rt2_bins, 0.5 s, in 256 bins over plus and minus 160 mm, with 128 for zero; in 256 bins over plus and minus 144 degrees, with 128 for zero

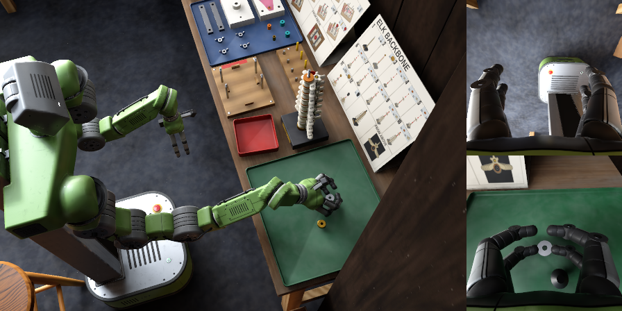R 779 -269 848, 80 -1 -60, -1 -100 0, 12, tips 18 -17 129, 18 11 128, -18 18 131, -18 -18 131. L 343 184 715, 0 0 -100, 0 -100 0, 126, tips 18 74 147, 18 -74 147, -18 -74 147, -18 74 147. Base. Camera 401 -746 2196, 7 47 -88, 96 -28 -7

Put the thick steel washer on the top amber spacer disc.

0 129 149 201 128 128 128 231 128 128 128 128 128 128 128 128 128 128 128 128 128 128 128 128 128 128 0 128 128 128 128 128 128 128 128 128 128 128 128 128 128 128
